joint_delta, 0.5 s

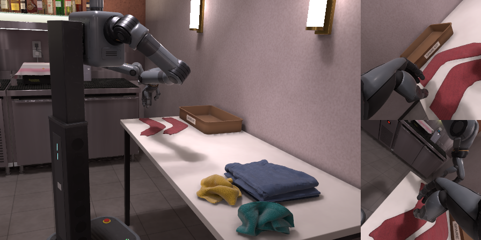R joints 40 38 -79 114 34 -47 20, 399 76 960, -1 0 -100, 34 94 0, 25, tips 17 26 124, 25 68 124, 6 68 125, -14 68 121. L joints 18 60 -45 106 45 -39 16, 554 232 961, 2 -1 -100, -85 52 -2, 26, tips 17 -26 124, 25 -68 125, 6 -68 125, -14 -68 121. Torso joints 840. Base. Camera -701 -1486 1367, 64 73 -25, 76 -65 4

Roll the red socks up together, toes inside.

R413527568507374455647500t500499500i500500500m500500500r500500500 L544411506417424451585501t500500500i500500500m500500500r500500500
